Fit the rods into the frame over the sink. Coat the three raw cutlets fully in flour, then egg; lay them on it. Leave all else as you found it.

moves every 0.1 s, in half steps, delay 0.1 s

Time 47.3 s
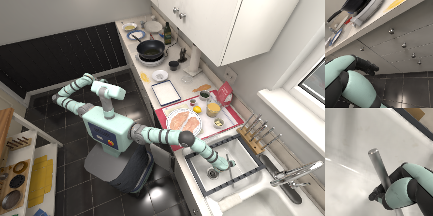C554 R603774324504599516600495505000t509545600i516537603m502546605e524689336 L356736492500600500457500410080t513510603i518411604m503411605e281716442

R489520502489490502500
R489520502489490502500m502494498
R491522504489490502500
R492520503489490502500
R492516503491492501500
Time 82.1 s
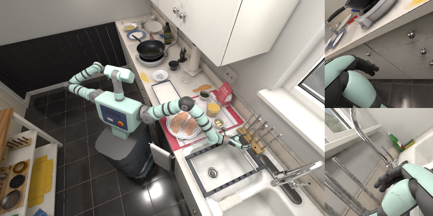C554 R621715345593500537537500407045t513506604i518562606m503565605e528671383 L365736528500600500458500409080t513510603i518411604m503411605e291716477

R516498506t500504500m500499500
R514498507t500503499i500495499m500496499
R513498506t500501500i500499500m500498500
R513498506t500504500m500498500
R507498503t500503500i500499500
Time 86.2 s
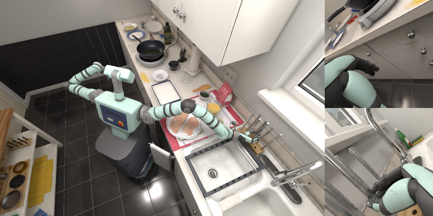C554 R636710352593500537537500407007t513529604i519548606m504549605e530676383 L365736528500600500458500409080t513510603i518411604m503411605e291716477

R499470498
R497480499
R497490499
hold
hold
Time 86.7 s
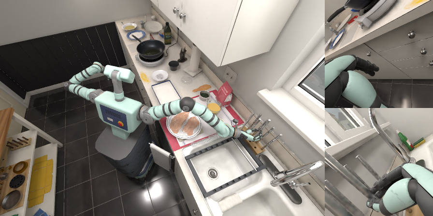C554 R636705352593500537537500407007t513529604i519547606m504549605e529673384 L365736528500600500458500409080t513510603i518411604m503411605e291716477

R498496497
hold
R492496496
R472494483
R450492468
R441494462491496501500t503516495i498488495
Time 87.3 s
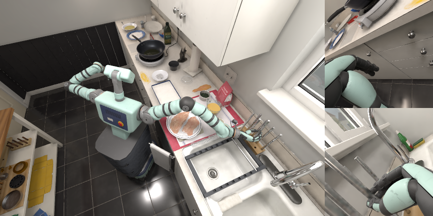C554 R634705350593500537537500407007t513529604i519547606m504549605e528672384 L365736528500600500458500409080t513510603i518411604m503411605e291716477

R446498461478490503500
R464504466466482506500
R478510474456476510500
R486512478453476509500t503517494i498489495
R487510480452476507500
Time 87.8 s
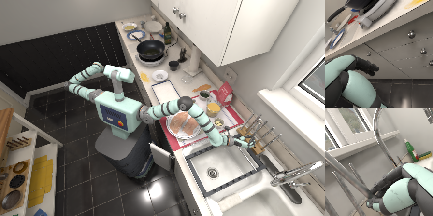C554 R622706341587515547549480415007t513528605i519547606m504549605e526670382 L365736528500600500458500409080t513510603i518411604m503411605e291716477

R484510479451476509500
R484512479451476509500
R485514481452474507500
R486516483453474509500
R486520483453476509500
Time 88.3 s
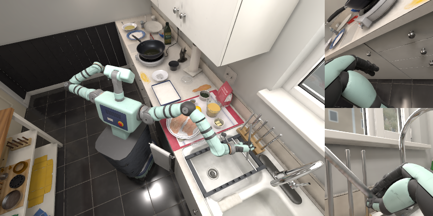C554 R618712337572546551569452446007t513528605i517547605m504548605e530677378 L365736528500600500458500409080t513510603i518411604m503411605e291716477

R486522483452476507500
R486526483452476507500
R486530483453476509500
R485532484453476509500
R485532484453476509500
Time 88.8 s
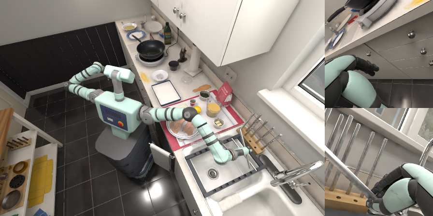C554 R614721332555574539582444490007t513528605i517547605m504548605e533684373 L365736528500600500458500409080t513510603i518411604m503411605e291716477

R486532485457478507500
R488532489464482507500
R493532493477488505500
R495530496491494501500
R496520498497498499500
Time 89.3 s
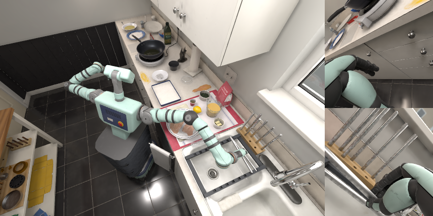C554 R611731328544588518585453524007t513528605i517547605m504548605e534689370 L365736528500600500458500409080t513510603i518411604m503411605e291716477

R497506499
hold
hold
hold
R499504498497494499500
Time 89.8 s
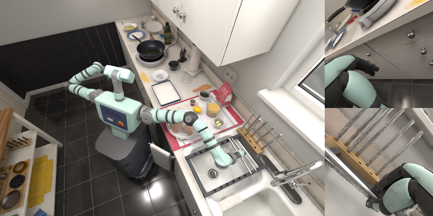C554 R611735328544588518584453526007t513528605i517547605m504548605e534690369 L365736528500600500458500409080t513510603i518411604m503411605e291716477

R499512498492488498500
R499514498494490499500
R497514499
R497514499
R497512499
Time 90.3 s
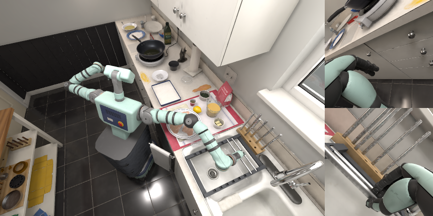C554 R611739328543589517582453533007t513528605i517547605m504548605e534693367 L365736528500600500458500409080t513510603i518411604m503411605e291716477

hold
R497500499
hold
hold
hold
